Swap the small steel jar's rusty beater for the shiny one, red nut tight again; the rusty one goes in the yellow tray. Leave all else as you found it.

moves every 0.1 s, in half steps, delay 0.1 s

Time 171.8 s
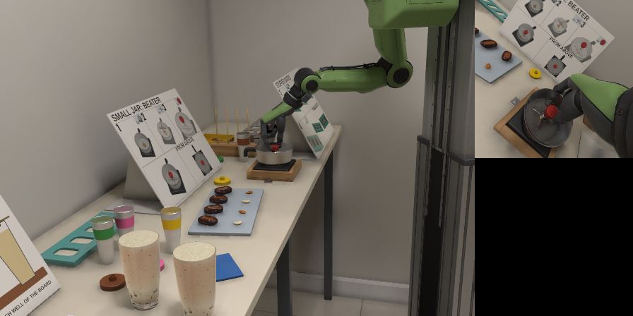C516 R526605635500600500401500514003t499533625i530557625m506544572r490541565e622553651

Rt508504500i496497499
Rt509503500i495497498
Rt510502499i494498498
Rt512502499i494498498
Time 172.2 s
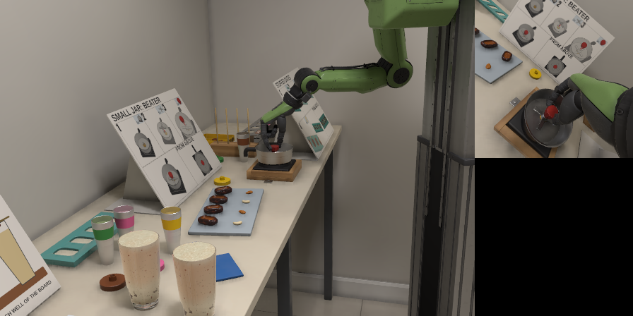C516 R526605635500600500401500513004t500533624i526559625m506544572r490541565e622553650

Rt514502499i493497498
Rt514505499i493496498
Rt513506499
Rt511508499i497494499
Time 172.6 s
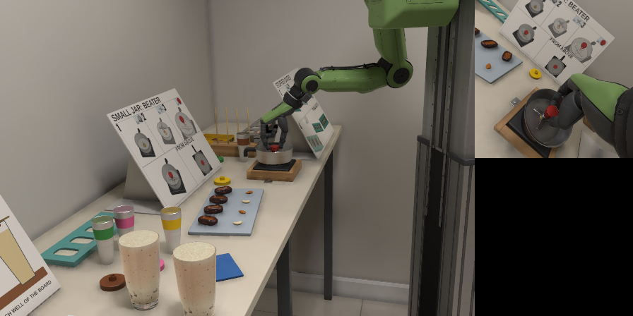C516 R526605635500600500401500513012t508527624i518564625m506544572r490541565e622553650

Rt508506499i499496499
Rt507500500i499501500
Rt505496500i498505500
hold
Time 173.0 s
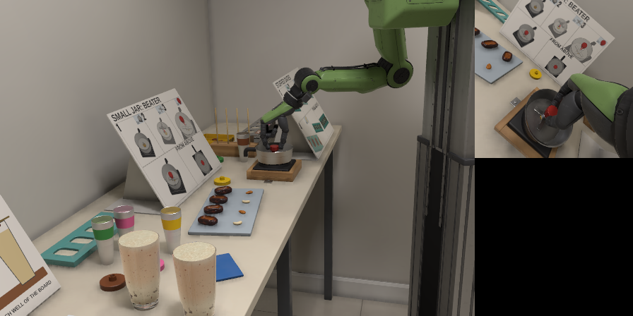C516 R526605634500600500401500513014t515526625i516566626m506544572r490541565e622553650

hold
Rt499499500i500502500
Ri501501500
Rt501500500i500499500
Rt500501500i500501500m500500501
Rt499500500r500499501
hold
Rt499506500i500494500m500499501
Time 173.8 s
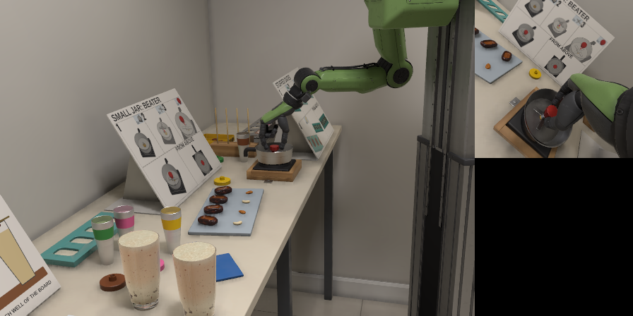C516 R526605635500600500401500514019t515523625i515570626m506544573r490540566e622553651

hold
Rt500506500i500493500
Rt500501499
Rt501513496i502488496m500500499r500500499
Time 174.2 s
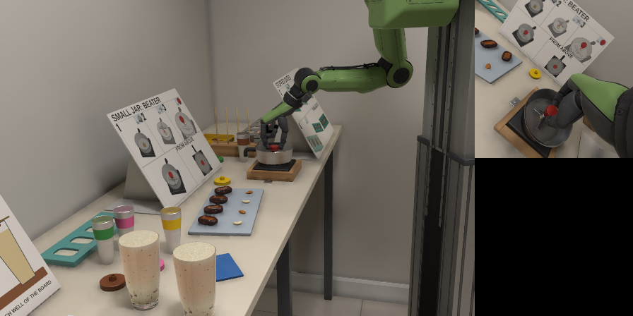C516 R526605635500600500401500514014t515526625i515566626m506543574r490540566e622553651

Rt502526491i504475490m500500497r500500497
Rt504537485i507466483
Rm500500497r500500497
Rm500500497r500500497
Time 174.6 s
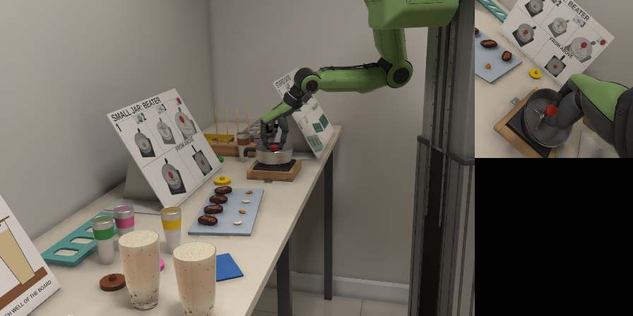C516 R526605635500600500401500514011t515527624i515563625m506544571r490540563e622553651

Rm500500497
Rm500500497r500500497
hold
Rm500500497r500501497
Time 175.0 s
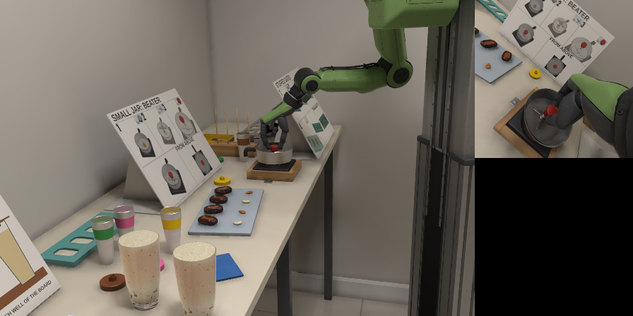C516 R526605635500600500401500514011t515528624i515563625m507544568r490540560e622553651

R500500500498502499500
R500500500496508501500m500500497r500501498
R499500502491512501500
R501500503489518502500
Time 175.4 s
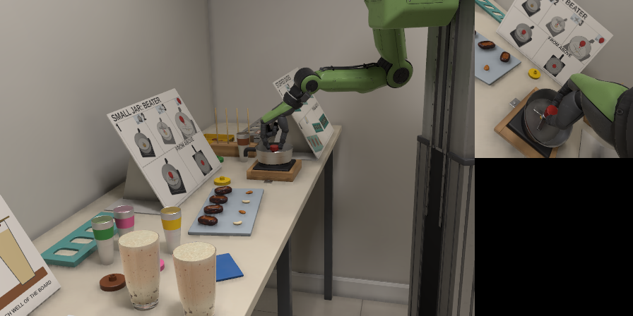C516 R526605635500600497401500517011t514528624i515563625m507544564r490541557e622553651

R501500503484522503500m500501499r500501499
R501500504481524506500
R502500505478526507500
R504502506478526509500
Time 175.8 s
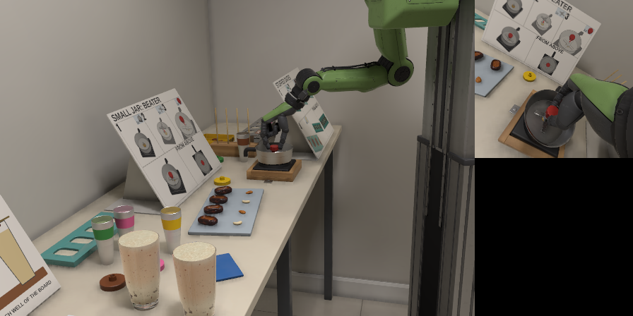C516 R526605635495599486405500533011t511528624i515563625m507545563r490542556e623552652

R504502508475526511500t511535485r500501500
R504502508475524512500
R504504508474520514500
R506504508473518516500
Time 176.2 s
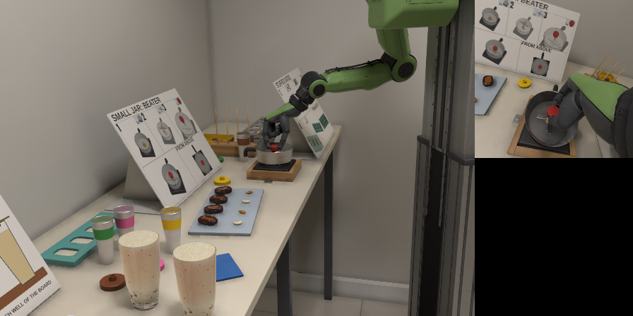C516 R526605635483594470413500549010t509529624i515564625m507545563r490543556e627549656

R504504508473514518500
R502506507470512519500t513533486i506466484
R501508509469510521500
R499508508469508521500
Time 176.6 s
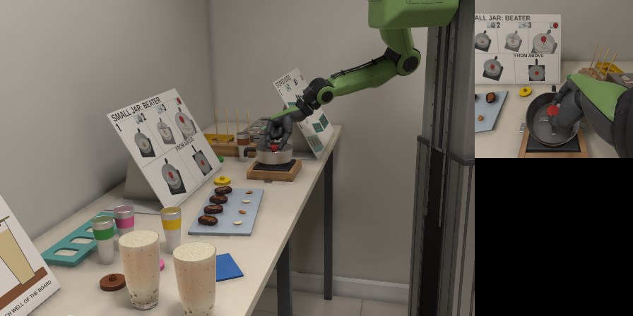C516 R527605635468583454418500557010t511530624i516565626m507545563r490543556e631545660

R496508505471506522500
R492510504471504522500
R492512504471504522500t511533486
R493512502471504522500
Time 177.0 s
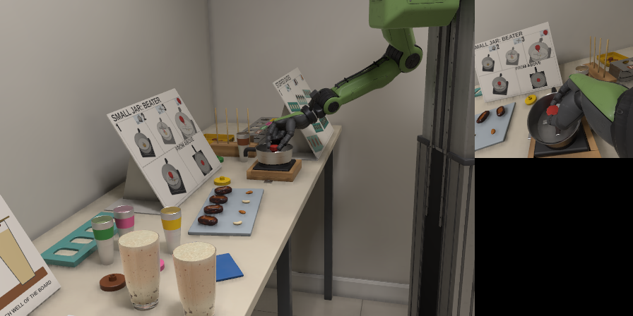C516 R527605635455565439420500560011t513529624i517564626m507545563r490543556e633543663

R497512503474504521500t511534485i505467484
R500512506475504517500t506534486
R506512508476502513500t502533486i506468484
R513512511482502509500
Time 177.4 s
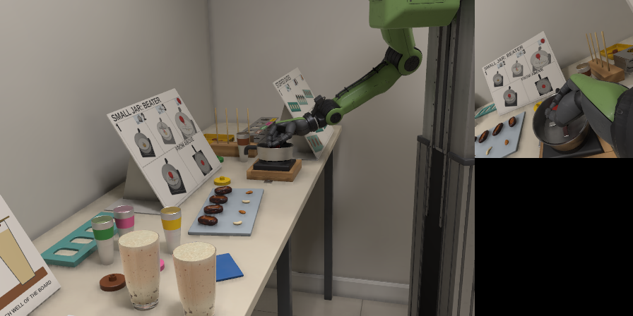C516 R525605634446547430421498561000t523544620i517552622m507545563r490543555e632545660

R519512513487502506500t496518491i504478488
Ri505477488
Rt496517491i505475487
Rt496517491
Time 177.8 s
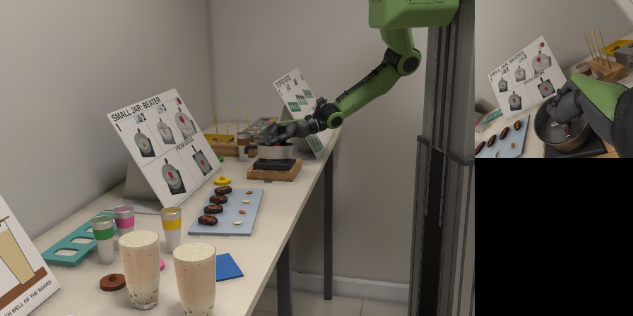C516 R525604635444541428420498561000t523548619i517553623m507545563r490543555e631545660

Rt496518491i505474486
Ri505473486
R512514508
R511514506t496518491i505472485
R508514503t496519490i505472484
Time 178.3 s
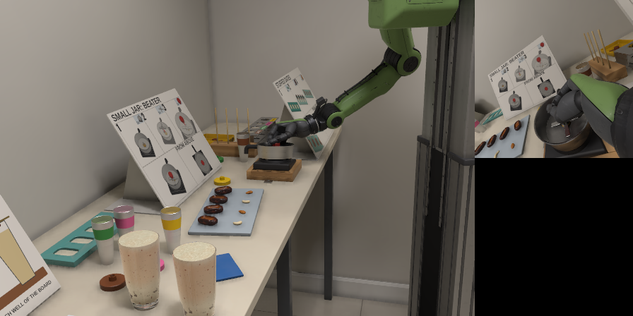C516 R525604635444540428421498561000t523548619i517553624m507545563r490543555e631545660

R506512500i505471484
R507510498i506471484
R505510498
R503508497496502499500t496520489
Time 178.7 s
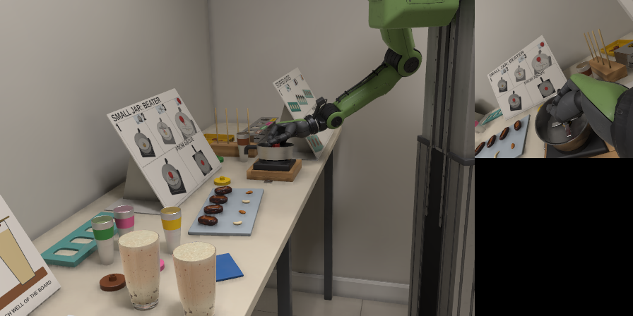C516 R525604634443541428421498561000t523548620i517552624m507545563r490543556e631546659

R503506497i506471483
R503506497
R501504498496502501500t496521489
hold
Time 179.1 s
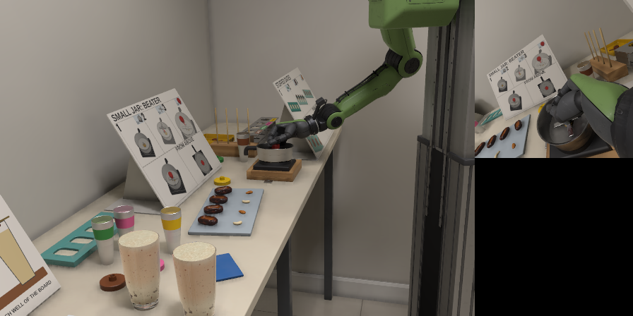C516 R525604633443541429421499562000t524548620i517551624m507545563r490543556e632546658

R503506503i506473484
Rt495521488
Rt495518490i505476487m500501498r500501499
R499500502500500500500t494510494i503484492m500501497r500501498
Rt493502498i501492497r500501498
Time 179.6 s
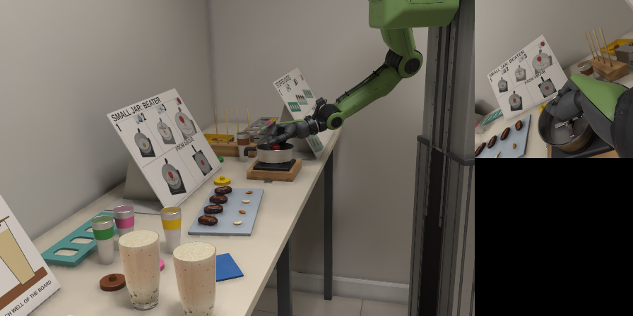C516 R524604632443541429422498562000t525547621i517550624m507546561r490544555e631547657

Rt492494501i499500501m500501498r500501498
Rt493493501i499503501m500500501r500500501
Rm500499504r500499503
R500492500t497494501i499503501
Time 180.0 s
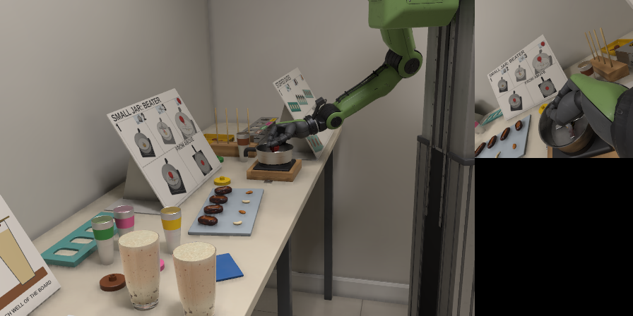C516 R524604632443541429421499562000t519540622i516553625m507546561r490544554e631547657

R499474502498496499500t498485503i498515503m500500504
R499458502501494498500t498474503i497528502m500499509r500499505
R500456500509490499500t498474501i498528500m500499506r500496508
R498458495517488500500r500497507
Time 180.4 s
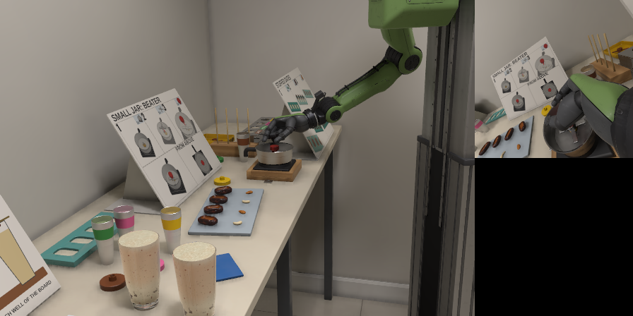C516 R524598632446542427420499559024t516520625i514574628m507544569r490542559e632544661

R496464492526488498500m499500502r500499505
R496472492531488496500t500498500i501502499m499499504
R498478495534488495500i501500499
R499480497532490492500i501499499m500500502
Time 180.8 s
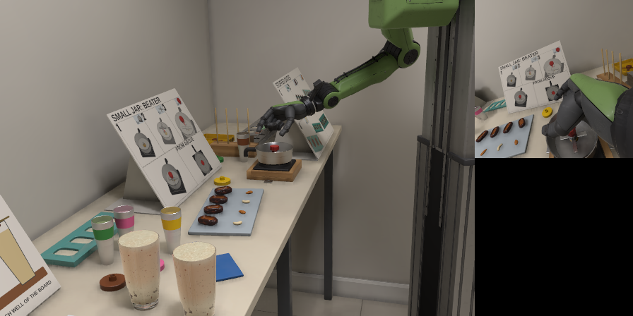C516 R524591631453557432415490551041t515508624i514586626m506543573r490540566e633540668

R499484497533494490500
R499484497532496488500
R499484497532496486500
R501484498532498486500t500501500i500499500
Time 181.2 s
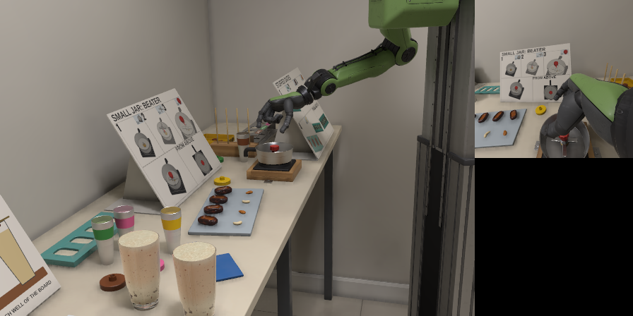C516 R524589632461575446411485544041t515509624i515585626m506544574r490540566e632538671

R501484498532498486500
R502484501531498483500
R502484501531498483500
R504484501532496481500
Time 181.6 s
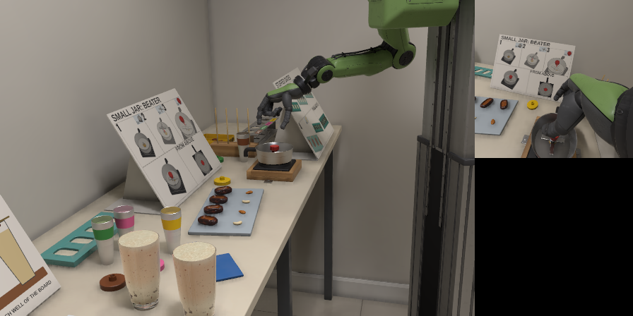C516 R525586632471589465409486539040t515509624i515584626m506544574r490540566e630541669

R503484503530496481500
R503484503528494480500
R503484503526492479500
R501486503524492481500
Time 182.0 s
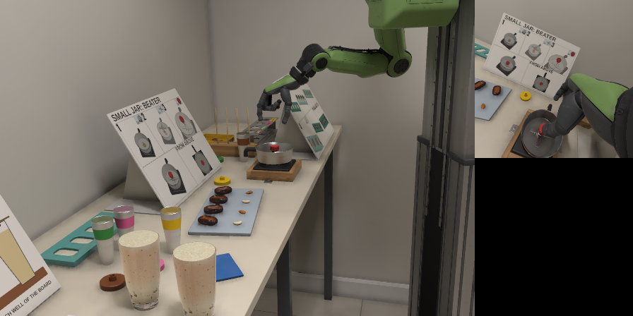C516 R526583634485598485406491533040t515509624i515584626m506544574r490540566e625546663

R502488501519492481500
R502490501516492484500
R502492501512492489500
R501496503506496494500
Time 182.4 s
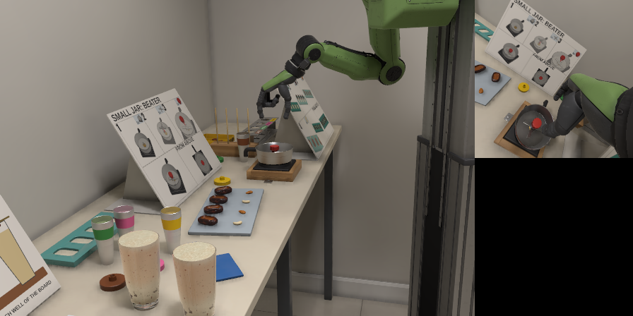C516 R527580635499600499403499525040t515509624i515584626m506544574r490540566e618552657

hold
R500500500
hold
hold
R503502499504494499500t500508500i500493500
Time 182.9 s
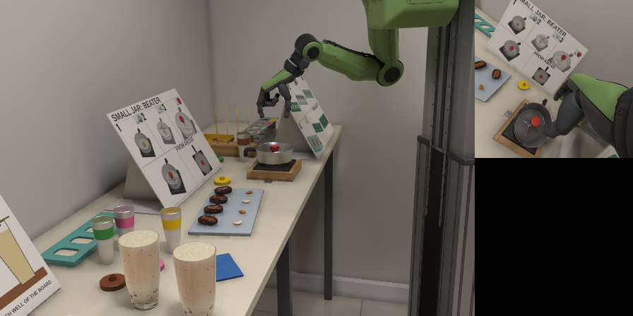C516 R527580635500600499403500525040t515509624i515584626m506544574r490540566e617552657

R506508500506488500500t500503500i501498500
R508514501510482501500t500514499i501487499m500500498r500501498
R506518500513476500500t500503500i500495500m501500500r500500501
R505528498513474500500t500503500i500495500m500500501r500500501
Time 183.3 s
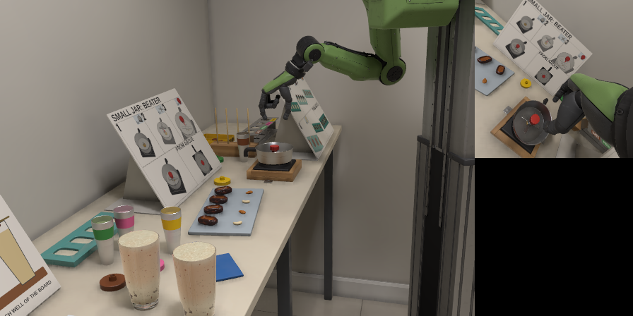C516 R528582635499600506401499512024t515520624i515574625m506544573r490540565e620551657

R501540496513474500500t500504500i500494499m500500501r500500501
R495550496513474500500t501518496i502481495m500500497r500500497
R491554495511476498500t500503500i500496500m500500499r500500499
R491556495509482499500t499495501i499507502m500500501r500500501
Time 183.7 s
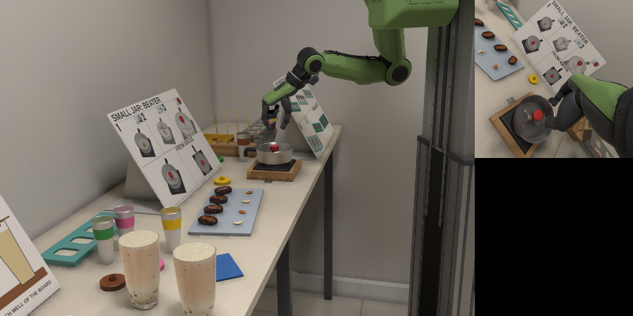C516 R528591635498599514400499496009t516529622i516562623m506543573r490540565e622552654

R495552496506486500500
R499546497503492499500t500495501
R501538498501496498500i500502500
R501528498500498500500
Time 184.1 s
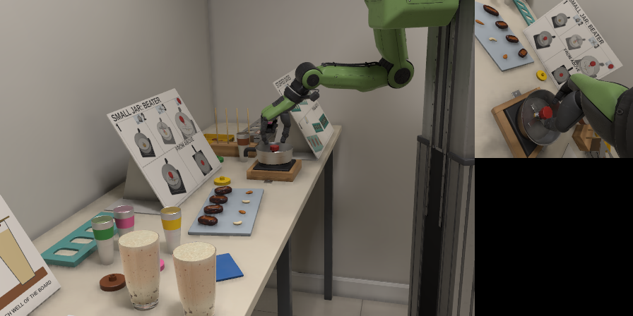C516 R527601635498598518401500487023t515520624i515573626m506543574r490540566e623553649

R500520500
R500512500
hold
hold
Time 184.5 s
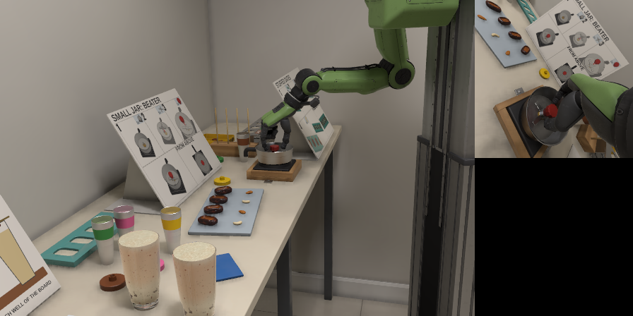C516 R527605635498598518401500486024t515520625i515573626m506543574r490540566e623554648

hold
Rt500507500i500494500
hold
Rt500506500i500494500
Rt500505500i500494500
Rt500500499i500493500
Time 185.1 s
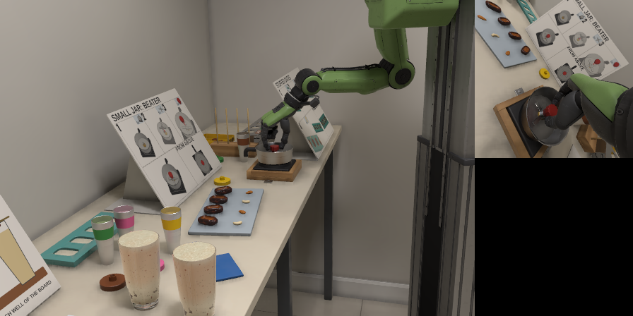C516 R527605635498598518401500486015t515526625i515568626m506543574r490540566e623554648

Rt501507498i501492498m500500499r500500499
Rt502521493i503479492m500500497r500500497
Rt503533487i505469485
Rt504535486i506467485m500500497r500500497
Ri505468485m500500497r500500497
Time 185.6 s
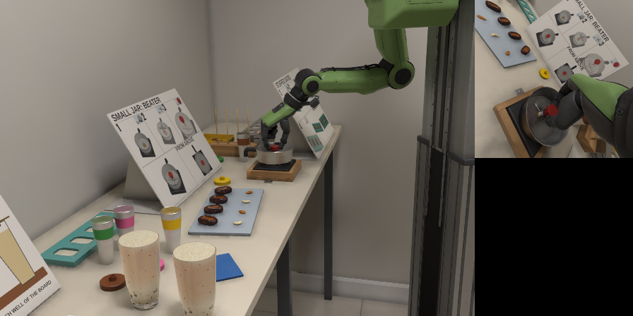C516 R526605635497598518401500486011t515528624i516564625m506544572r490540564e623554648

Rm500500497
Rm500500497r500500497
Rm500500497
R500498500498502499500m500500497r500501497
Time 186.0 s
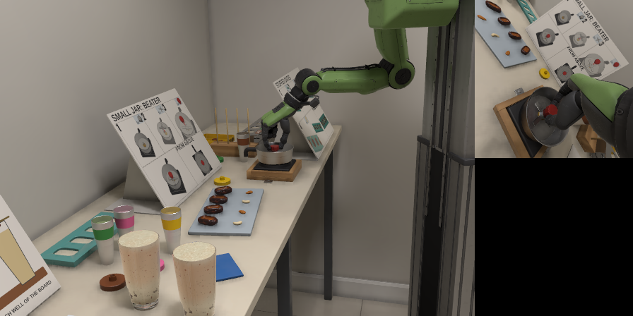C516 R527605635498598518401500486011t515528624i516564625m507544568r490540560e623554648

R500498500496508501500
R497498501492514499500m500500497r500501498
R499498502487520500500
R499498502485524501500
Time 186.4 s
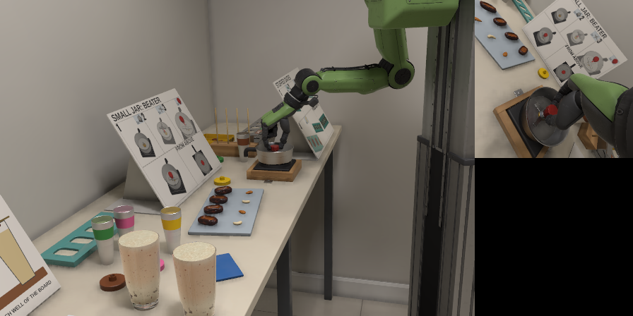C516 R527605635499599514400500491011t515528624i516564625m507544565r490541557e622554648

R499498504483526500500m500501499r500501499
R501498504480528502500
R501498504480530502500t508534486r500501499
R502498505482526502500
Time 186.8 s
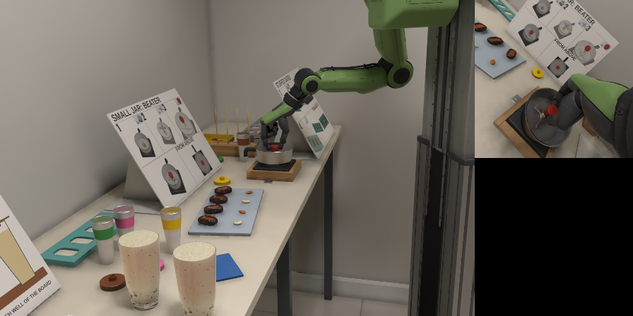C516 R526605635500600502401499510011t511528624i517564625m507545563r490542556e622553650

R502500505484522503500t511534486
R501500503486518504500
R501500503489514502500t513534486
R501500503493510502500
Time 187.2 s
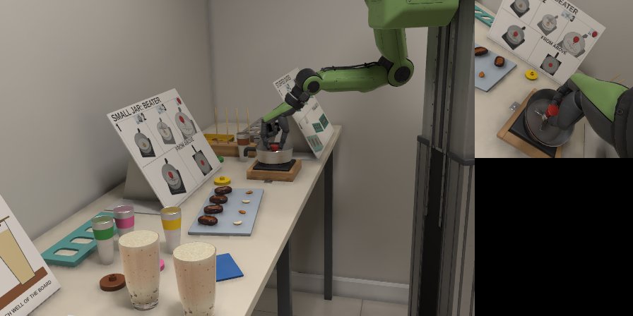C516 R526605635497599490404500526010t509529623i517564625m507545563r490543556e623552652

Rt515534486
R501500503
Rt517534486
hold
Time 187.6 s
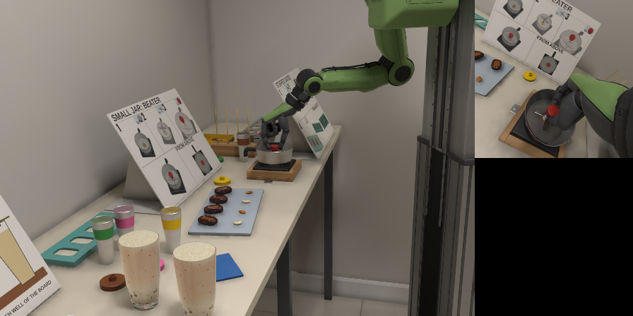C516 R526605635496599487405500530010t508529623i517564625m507545563r490543556e624552653

Rt509518495i501483494
R500498500500500500500t499500500i500499500
Rt499499500i500501500
Rt499497500i500502500
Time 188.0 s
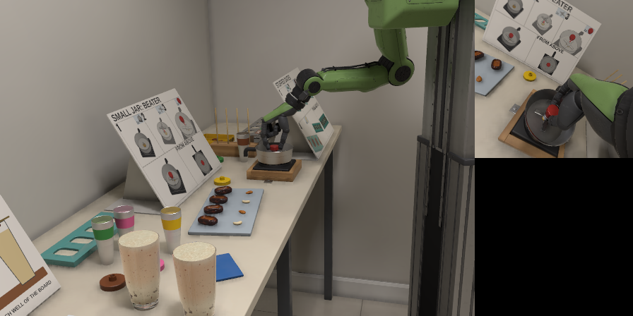C516 R526605635496599488405500530011t509529624i517565626m507545563r490543556e624552653

R500490500t500497500i500503500
R500474500500502500500t502492500i500507500m500499503r500499502
R500456500t504485500i499515499m500500506r500498506
R498440499504500501500t505480500i499520499m500500506r500497507
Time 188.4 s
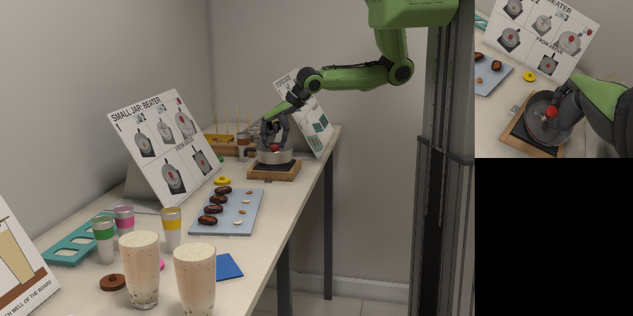C516 R526603635496599488405500530018t508524624i517570626m507544564r490543556e624552653

R499428497508496503500i498514500m500500506r500499506
R499420496511490504500t503492500m500499505r500500504
R499426496512488502500m500499504r500500503
R499442497513492498500
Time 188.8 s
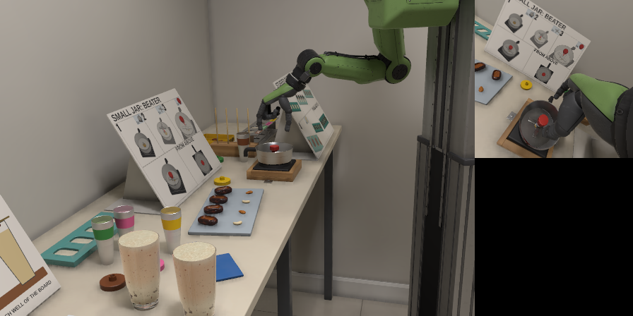C516 R526588635494600492404496527046t514505624i515589626m507544572r490540564e622550657

R500464500511496493500
R500488500508500490500
R499500497503500491500
hold
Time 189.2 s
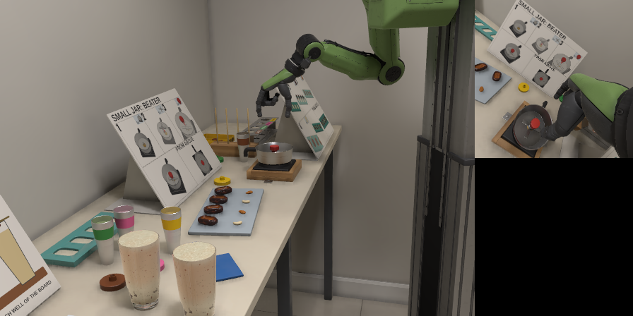C516 R526580635498600499403498523047t515504624i515589626m507543574r490540566e617552657

R500502500
hold
hold
hold
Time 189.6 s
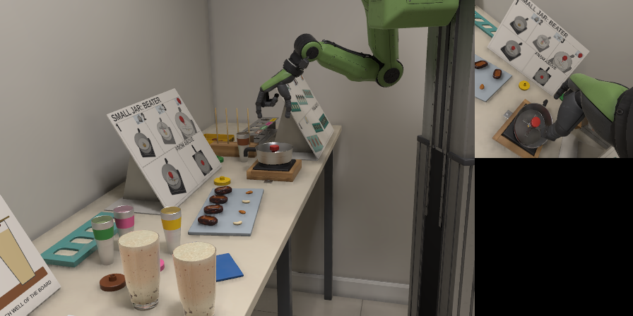C516 R526580635500600500403500523047t515504624i515589626m507543574r490540566e616553656

hold
hold
hold
hold
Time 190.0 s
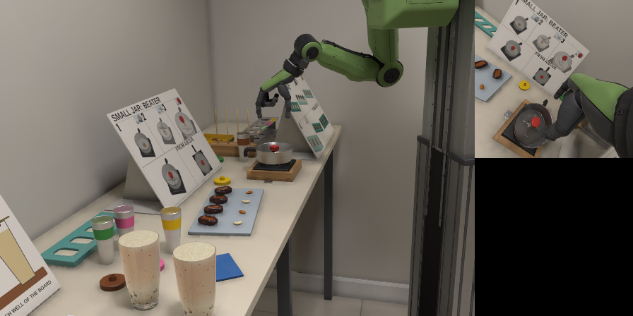C516 R526580635500600500403500524047t515504624i515589626m507543574r490540566e616553656

hold
hold
hold
hold
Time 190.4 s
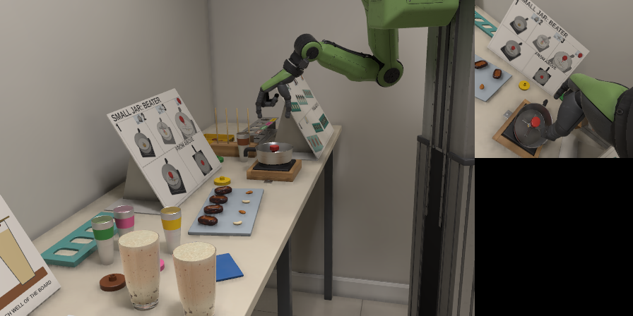C516 R526580635500600500403500524047t515504624i515589626m507543574r490540566e616553656

done
